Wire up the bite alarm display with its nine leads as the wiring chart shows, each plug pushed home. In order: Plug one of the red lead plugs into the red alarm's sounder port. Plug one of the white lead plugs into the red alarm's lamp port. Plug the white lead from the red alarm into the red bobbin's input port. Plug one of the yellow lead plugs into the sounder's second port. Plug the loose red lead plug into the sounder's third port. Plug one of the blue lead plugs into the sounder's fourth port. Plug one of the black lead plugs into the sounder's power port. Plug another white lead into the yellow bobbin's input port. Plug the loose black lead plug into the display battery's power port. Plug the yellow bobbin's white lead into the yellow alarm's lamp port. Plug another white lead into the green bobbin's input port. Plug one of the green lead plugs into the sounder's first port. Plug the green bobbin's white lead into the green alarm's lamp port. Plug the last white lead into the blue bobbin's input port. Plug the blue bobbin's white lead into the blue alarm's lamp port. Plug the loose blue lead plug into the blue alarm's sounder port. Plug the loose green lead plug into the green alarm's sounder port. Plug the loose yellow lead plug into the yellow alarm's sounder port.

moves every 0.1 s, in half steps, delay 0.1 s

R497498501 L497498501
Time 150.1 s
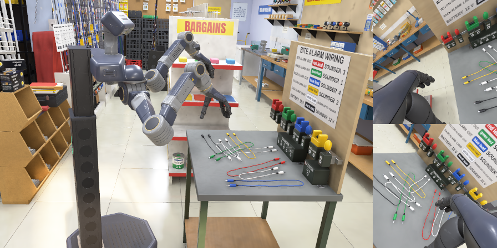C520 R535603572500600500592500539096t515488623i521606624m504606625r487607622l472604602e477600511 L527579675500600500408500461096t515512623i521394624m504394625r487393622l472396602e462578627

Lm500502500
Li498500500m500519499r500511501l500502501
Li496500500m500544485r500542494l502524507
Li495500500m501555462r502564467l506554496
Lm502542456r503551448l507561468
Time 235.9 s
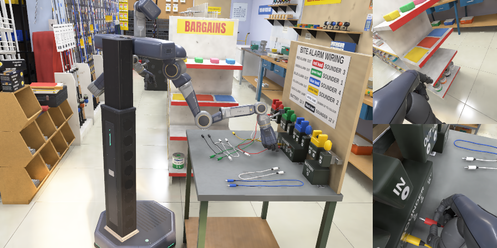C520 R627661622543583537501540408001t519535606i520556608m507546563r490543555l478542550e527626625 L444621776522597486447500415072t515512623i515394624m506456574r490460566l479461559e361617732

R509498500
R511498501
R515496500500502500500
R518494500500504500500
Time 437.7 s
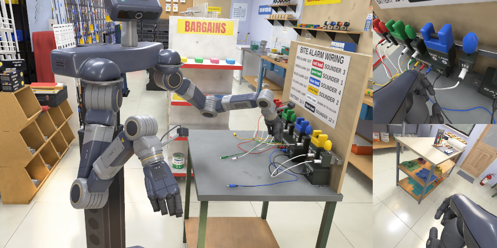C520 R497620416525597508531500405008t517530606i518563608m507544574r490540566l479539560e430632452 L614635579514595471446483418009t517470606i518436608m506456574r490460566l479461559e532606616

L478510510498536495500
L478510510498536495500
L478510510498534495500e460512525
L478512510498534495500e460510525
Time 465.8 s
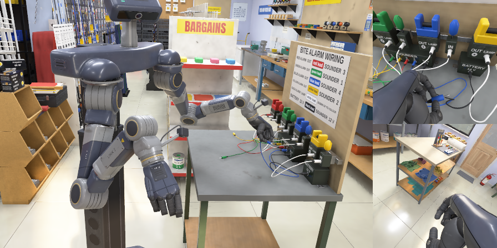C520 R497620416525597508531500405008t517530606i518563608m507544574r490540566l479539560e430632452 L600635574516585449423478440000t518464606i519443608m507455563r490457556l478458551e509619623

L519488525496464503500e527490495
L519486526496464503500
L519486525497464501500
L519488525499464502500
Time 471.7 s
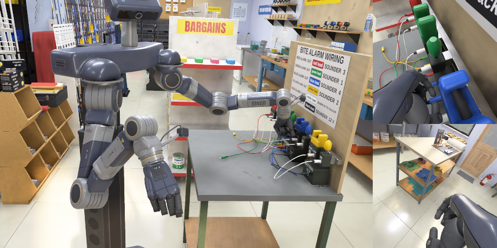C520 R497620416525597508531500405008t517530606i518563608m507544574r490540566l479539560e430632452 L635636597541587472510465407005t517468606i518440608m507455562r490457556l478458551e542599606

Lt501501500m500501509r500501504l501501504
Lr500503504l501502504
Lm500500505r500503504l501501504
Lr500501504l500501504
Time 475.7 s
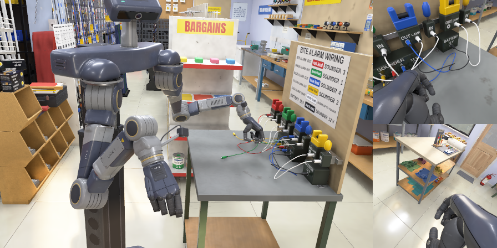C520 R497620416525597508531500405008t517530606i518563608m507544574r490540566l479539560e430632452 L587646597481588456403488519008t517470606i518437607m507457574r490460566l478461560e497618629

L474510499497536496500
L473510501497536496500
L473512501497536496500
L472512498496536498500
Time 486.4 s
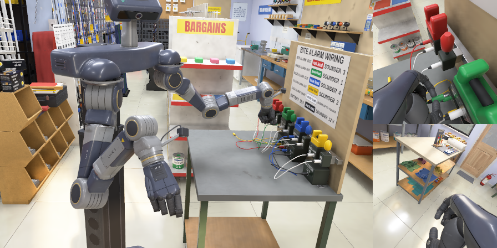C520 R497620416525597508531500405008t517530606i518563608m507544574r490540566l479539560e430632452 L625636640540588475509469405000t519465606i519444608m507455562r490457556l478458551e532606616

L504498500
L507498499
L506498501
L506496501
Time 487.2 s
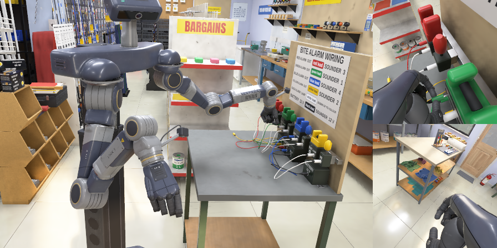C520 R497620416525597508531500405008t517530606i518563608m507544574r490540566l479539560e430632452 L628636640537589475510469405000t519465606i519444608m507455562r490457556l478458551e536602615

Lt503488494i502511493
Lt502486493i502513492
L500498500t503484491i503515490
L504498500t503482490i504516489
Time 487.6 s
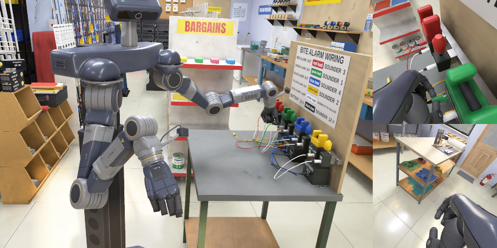C520 R497620416525597508531500405008t517530606i518563608m507544574r490540566l479539560e430632452 L628636640537589475510469405000t519465606i519444607m507455563r490457556l478458551e536602615

L509498500500498500500t503481489i503518487
L513496500500496500500
L518496500499496502500i504517488
L515496500
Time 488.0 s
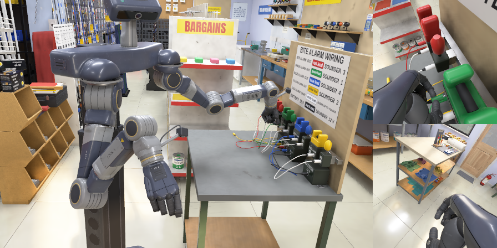C520 R497620416525597508531500405008t517530606i518563608m507544574r490540566l479539560e430632452 L629636640537589475511469406000t518464606i519444608m507455563r490457556l478458551e537600614

L513496500501498498500
L515496500
L515496500
L515496500
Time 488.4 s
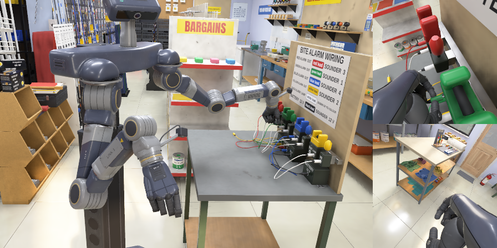C520 R496620416525597508531500405008t517530606i518563608m507544574r490540566l479539560e430632452 L630636640537590476513469406000t516464606i519444608m507455563r490457556l478458551e539598613

L516496499
L518496500t504482489
L518496500
L514496498
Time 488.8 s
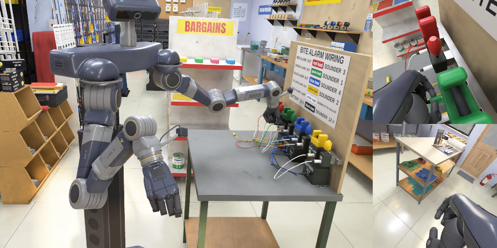C520 R496620416525597508531500405008t517530606i518563608m507544574r490540566l479539560e430632452 L631636640537590476513469406000t516464606i518443608m507455563r490457556l478458551e540597613

L514496498
hold
L514496498
L516496499
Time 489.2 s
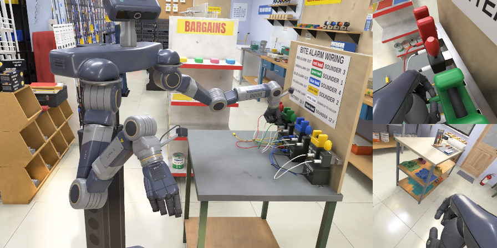C520 R496620416525597508531500405008t517530606i518563608m507544574r490540566l479539560e430632452 L632636640537590476513469406000t515464605i518443608m507455563r490457556l478458551e541596613

hold
hold
hold
L504496500
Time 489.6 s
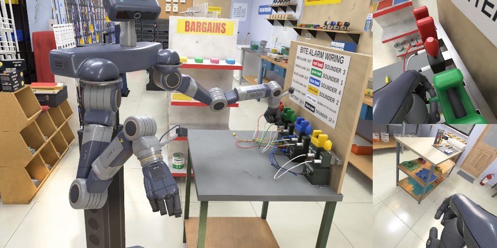C520 R496620416525597508531500405008t517530606i518563608m507544574r490540566l479539560e430632452 L632636640537590476514469406000t514463605i518443608m507455563r490457556l478458551e541596612

L497496501
L496498500
hold
hold
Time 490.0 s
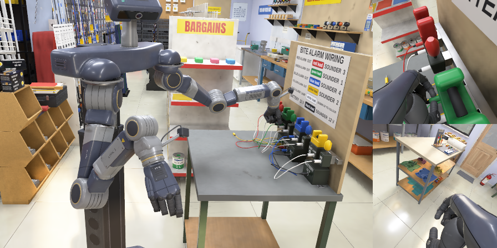C520 R497620416525597508531500405008t517530606i518563608m507544574r490540566l479539560e430632452 L632636640538589476513469406000t515463605i518443608m507455563r490457556l478458551e540598613

Lt504486492i503514491
Lt501495497i501505497
L500496500t500501500i500499500
Lt500502500i500498500
Lt500504501i499496500
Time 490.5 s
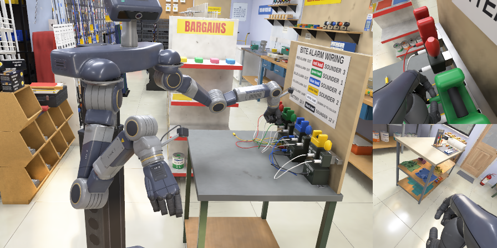C520 R497620416525597508531500405008t517530606i518563608m507544574r490540566l479539560e430632452 L632636640538590476513469406000t515464606i518443608m507455563r490457556l478458551e540597613

Lt500505501i499496500
Lt501505501i499495499m500501505r500502503l501502504
Lt502502500m500501506r500503504l500501503
Lm499500506r500501505l501502506
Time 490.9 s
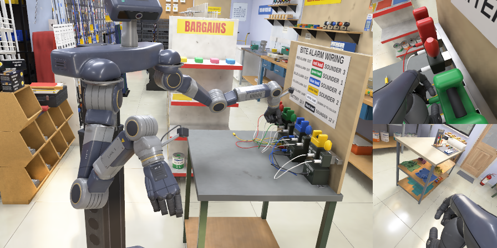C520 R497620416525597508531500405008t517530606i518563608m507544574r490540566l479539560e430632452 L632636640538590476513469406008t515469607i518438608m507455564r490457557l478459551e540597613

Lt502499500m499500506r500501503
Lm500501505l500500503
Lt501500500r500500502l500500502
Li500501500m500500502r500500502
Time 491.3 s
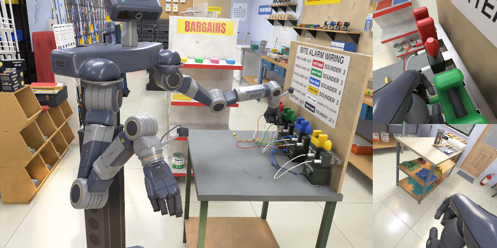C520 R497620416525597508531500405008t517530606i518563608m507544574r490540566l479539560e430632452 L632636640537590476513469406008t517470606i518436608m506456572r490460562l478461557e540597613

L496494500r500500502l501501502
L491490500r500500502l501500501
L483482499r500500502l501500501
L474472494500502500500r500500502
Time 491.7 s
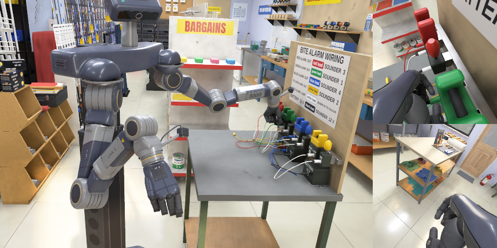C520 R497620416525597508531500405008t517530606i518563608m507544574r490540566l479539560e430632452 L632635641537590476513469406008t517470606i518436608m506456574r490460564l479461559e540597613

L462466487502506501500
L455466479502512501500
L451474464504520502500
L451480453505526503500e464534510
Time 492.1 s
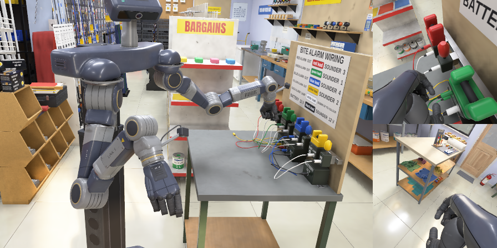C520 R497620416525597508531500405008t517530606i518563608m507544574r490540566l479539560e430632452 L624629638536590475508470405008t517470606i518436608m506456574r490460566l479461559e535603616

L453486445505532503500
L454492439507536503500
L453494436508536502500
L454492437506536501500
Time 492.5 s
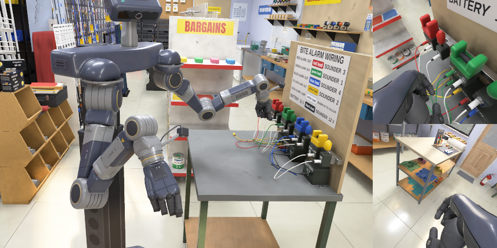C520 R497620416525597508531500405008t517530606i518563608m507544574r490540566l479539560e430632452 L614626626529592473487476404008t517470606i518436608m506456574r490460566l479461559e527611617

L454492437506536501500e470526499
L454494437509536500500e471522500
L455494439507536499500
L456494438507536499500
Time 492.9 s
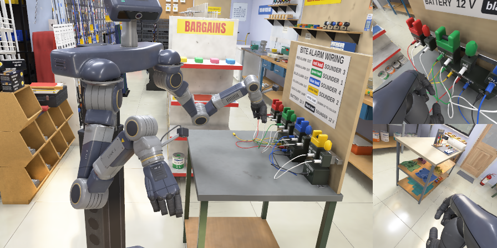C520 R497620416525597508531500405008t517530606i518563608m507544574r490540566l479539560e430632452 L604624612521594472461482410008t517470606i518436608m506456574r490460566l479461559e520617616

L454494437507536499500
L456492438507536499500
L455492439506536496500e478514496
L454494439506536496500
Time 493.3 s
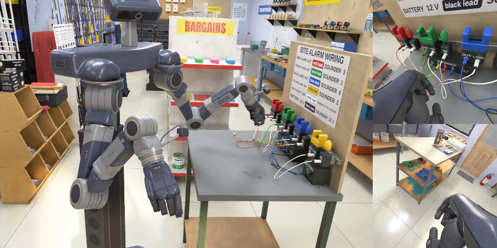C520 R497620416525597508531500405008t517530606i518563608m507544574r490540566l479539560e430632452 L594623598515595473437488423008t517470606i518436608m506456574r490460566l479461559e514622614

L454494437506536496500
L456492438506536496500
L456492438504536495500
L455494439504534495500e482510492
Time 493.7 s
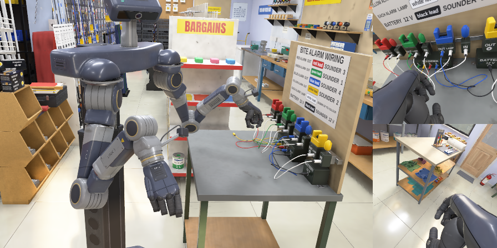C520 R497620416525597508531500405008t517530606i518563608m507544574r490540566l479539560e430632452 L584622584511596474418494443008t517470606i518436608m506456574r490460566l479461559e509626612

L459494446504530495500e485508495
L466496455503526495500e489508495
L475496468502520496500e494506495
L485498480501512498500
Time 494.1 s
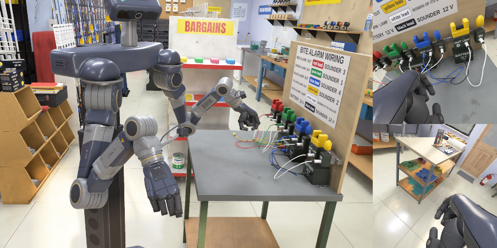C520 R497620416525597508531500405008t517530606i518563608m507544574r490540566l479539560e430632452 L576621572509597475407499463008t517470606i518436608m506456574r490460566l479461559e506628610

L493498490
hold
hold
hold
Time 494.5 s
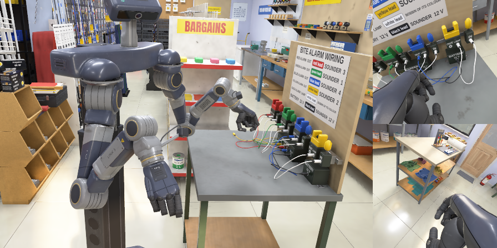C520 R497620416525597508531500405008t517530606i518563608m507544574r490540566l479539560e430632452 L574621569508597475405500469008t517470606i518436608m506456574r490460566l479461559e505629609

L497500501 B500501503
B500503512
B499505524
B498508536
B497511547
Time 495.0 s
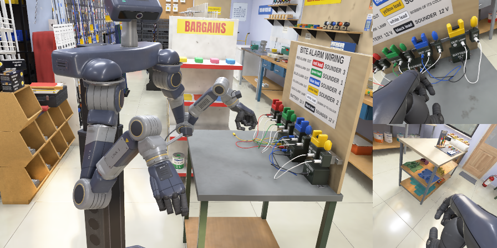C520 R502620419524597509535500406008t517530606i518563608m507544574r490540566l479539560e433632453 L573621575509597476406500465008t517470606i518436608m506456574r490460566l479461559e503629613

B497514557
B496515565
B496516570
B496516573
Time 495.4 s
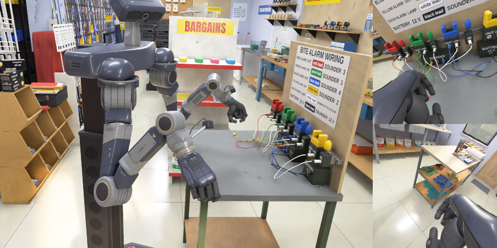C520 R523620437523597513550500414008t517530606i518563608m507544574r490540566l479539560e449632459 L566621603513597478414500449008t517470606i518436608m506456574r490460566l479461559e491629628

B496517574
B496517573
B496516570
B496515565
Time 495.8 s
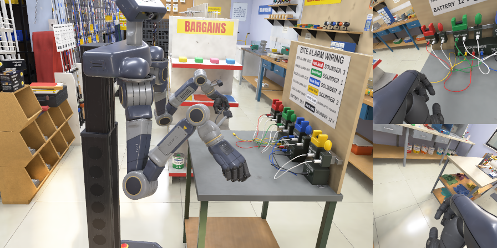C520 R545620466519597518568500427008t517530606i518563608m507544574r490540566l479539560e469632470 L550621637518597481427500431008t517470606i518436608m506456574r490460566l479461559e471629645

B497513557
B498510547
B498508536
B498506524
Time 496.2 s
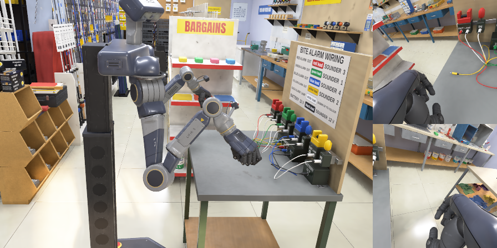C520 R558620492516597520580500440008t517530606i518563608m507544574r490540566l479539560e482632482 L532621661521596484441500419008t517470606i518436608m506456574r490460566l479461559e453629654

B499503512
B501501507
B502503513
B503506526
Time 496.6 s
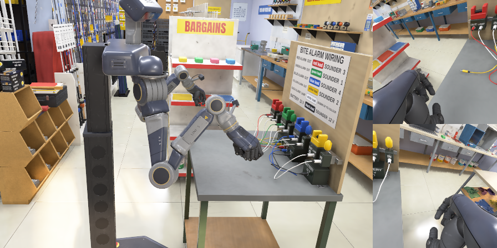C520 R560620500515597521583500445008t517530606i518563608m507544574r490540566l479539560e485632486 L526621667522597486445500416008t517470606i518436608m506456574r490460566l479461559e448629656

L498500504 B504508539
B505511550
B506513559
B507515566
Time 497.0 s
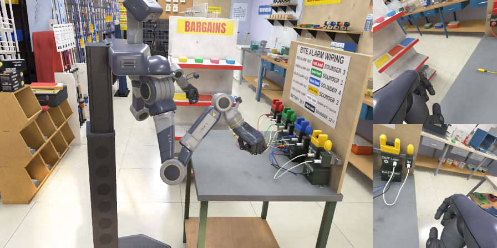C520 R568620517512597523589500454008t517530606i518563608m507544574r490540566l479539560e495632496 L515621680523597488455500411008t517470606i518436608m506456574r490460566l479461559e438629661

B507516571
B507516574
B507516574
B507516572
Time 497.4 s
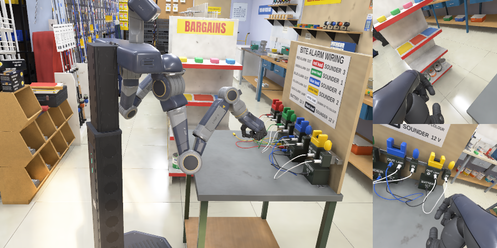C520 R576620553507597525597500475008t517530606i518563608m507544574r490540566l479539560e509632516 L489621701525597493475500403008t517470606i518436608m506456574r490460566l479461559e418629665

B507515568
B506513561
B505511552
B504509542
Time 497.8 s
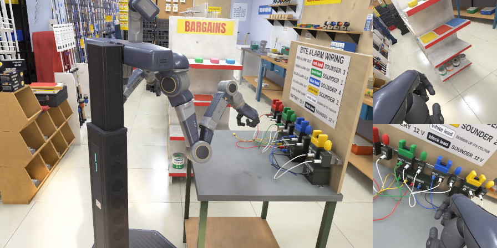C520 R576620589501597526600500495008t517530606i518563608m507544574r490540566l479539560e518632539 L460621716526597499496500400008t517470606i518436608m506456574r490460566l479461559e398629666

B504507531
B502504518
hold
hold
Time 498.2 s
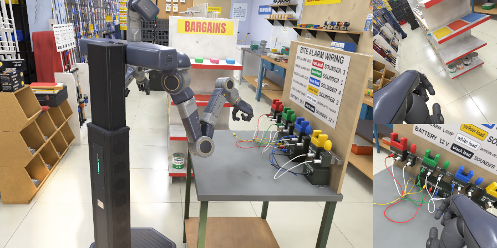C520 R573620606499597526600500505008t517530606i518563608m507544574r490540566l479539560e521632550 L446621720526597501506500400008t517470606i518436608m506456574r490460566l479461559e389629664

R502506505 B500500500
R503516521504498500500
R505528542506496501500
R506538558508496502500
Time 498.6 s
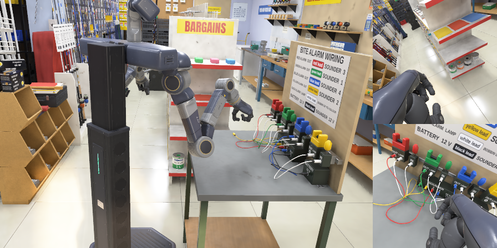C520 R574622608499596527600500506008t517530606i518563608m507544574r490540566l479539560e520633551 L446620720526597502506500400008t517470606i518436608m506456574r490460566l479461559e389629664

R508548572511496501500
R510554582513496500500
R510556587513496500500
R510558587513494500500e503500512
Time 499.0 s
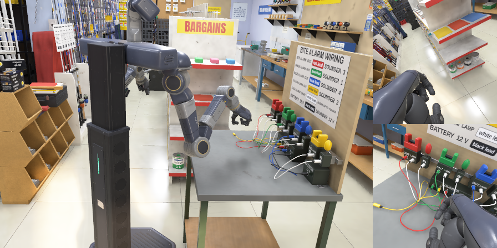C520 R576632625496594534600500510008t517530606i518563608m507544574r490540566l479539560e516635555 L446621720526597501506500400008t517470606i518436608m506456574r490460566l479461559e389629664

R512558587513494500500
R512556587513496501500
R512552587513496501500
R512548587513496500500
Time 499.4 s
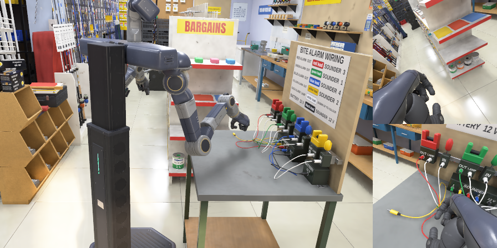C520 R578645645494591542599500514008t517530606i518563608m507544574r490540566l479539560e519634559 L446621720526597501506500400008t517470606i518436608m506456574r490460566l479461559e389629664

R511538580511496501500
R510528569508498502500
R508516550506500501500
R504508533504500500500
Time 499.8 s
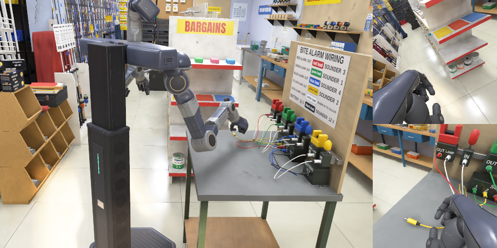C520 R581654663491587548598501517008t517530606i518563608m507544574r490540566l479539560e525631565 L446621720526597502506500400008t517470606i518436608m506456574r490460566l479461559e389629664

R504500515
Re509494500
hold
hold
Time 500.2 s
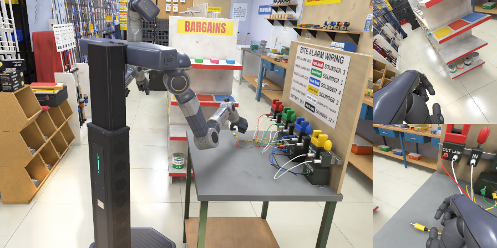C520 R581655668491587549598500518008t517530606i518563608m507544574r490540566l479539560e528630567 L446621720526597501506500400008t517470606i518436608m506456574r490460566l479461559e389629664

hold
hold
hold
R499500497
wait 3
R498508508
R497520516
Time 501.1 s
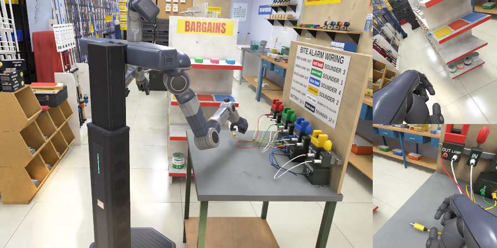C520 R582656668491587549598500517008t517530606i518563608m507544574r490540566l479539560e528630567 L446621720526597501506500400008t517470606i518436608m506456574r490460566l479461559e389629664

R495532524501502498500
R493538530
R493534521500502500500
R497526507
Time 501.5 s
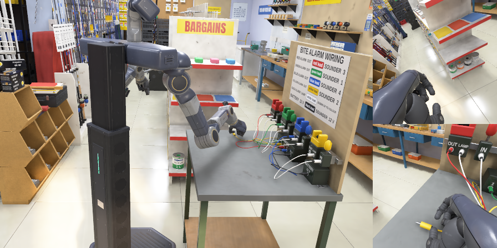C520 R581662673492587549599500517008t517530606i518563608m507544574r490540566l479539560e528630571 L446621720526597501506500400008t517470606i518436608m506456574r490460566l479461559e389629664

R497520501
R498512499
R501504498
hold
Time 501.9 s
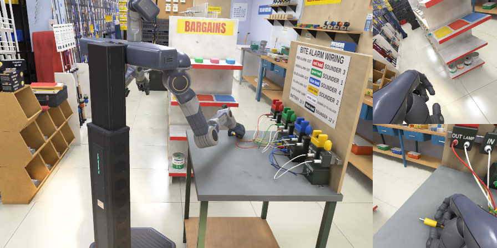C520 R580667675492587549599500516008t517530606i518563608m507544574r490540566l479539560e528630572 L446621720526597501506500400008t517470606i518436608m506456574r490460566l479461559e389629664

Rt501500501
Rt500504501i500496501
R499502497
Rt500504500i501495500
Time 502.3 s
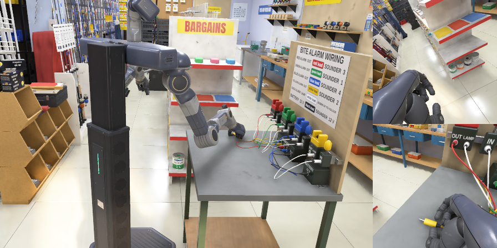C520 R581667675492586550599500516006t518532607i518562608m507544574r490540566l479539560e528630572 L445621720526597501506500400008t517470606i518436608m506456574r490460566l479461559e389629664

Rt500503500i501494500
hold
Rt500499499i500499499
Rt500501498i500497498m500500499r500500498l500501498
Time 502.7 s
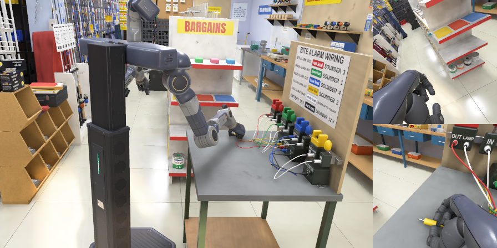C520 R581667674492586550599500516001t518534607i519557609m507544574r490540566l479539560e528630572 L445621720526597501506500400008t517470606i518436608m506456574r490460566l479461559e389629664

Rt500502498i501497497m500500497r500500497l501500497
Rt500503499i501496499l501500497
Rt500503499i501496499m500500497r500500497l501501497
Rm500500497r500500497l501500497
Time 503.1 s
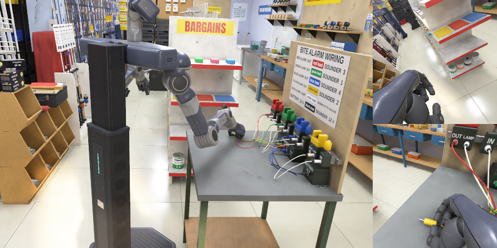C520 R581667674492587549599500516001t518534606i519557607m507544571r490540563l479539557e528630572 L446621720526597501506500400008t517470606i518436608m506456574r490460566l479461559e389629664

R498494499t500503499m500500497l500500498
R498488499t500504499m500500497r500500497l500500498
R501478498t500503499m500500497r500501498
R501472498t500502499i500497499l500501499
